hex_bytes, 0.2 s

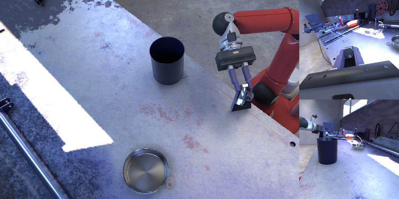R 218 767 463, 17 22 -96, -99 0 -17, 27. Camera 1823, -8 87 49, 100 9 0

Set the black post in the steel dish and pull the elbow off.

8CB95F8586CF7EB84BFF8
